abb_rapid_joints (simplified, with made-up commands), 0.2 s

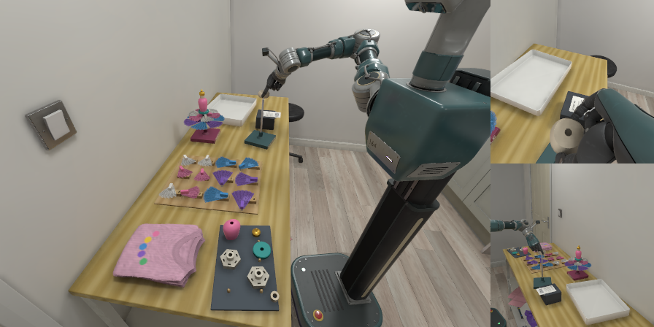R joints 56 118 -60 126 57 -82 138, 326 -564 271, 44 -13 -89, -33 -94 -3, 33, tips 14 13 124, 15 77 125, 6 45 63, -11 43 56, -22 42 51. Torso joints 704. Base. Camera 534 480 634, -9 -80 -60, -99 10 2
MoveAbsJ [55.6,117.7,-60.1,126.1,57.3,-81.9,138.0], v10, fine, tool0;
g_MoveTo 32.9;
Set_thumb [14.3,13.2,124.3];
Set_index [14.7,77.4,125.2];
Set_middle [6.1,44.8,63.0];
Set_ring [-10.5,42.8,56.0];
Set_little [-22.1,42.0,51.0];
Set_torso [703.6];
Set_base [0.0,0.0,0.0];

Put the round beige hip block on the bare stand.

MoveAbsJ [55.4,117.6,-60.8,126.2,56.7,-81.5,138.6], v30, fine, tool0;
g_MoveTo 17.8;
Set_thumb [15.5,33.2,121.4];
Set_index [16.8,58.3,121.3];
Set_middle [6.1,44.9,63.1];
Set_ring [-10.7,43.1,55.9];
Set_little [-21.5,41.3,51.2];
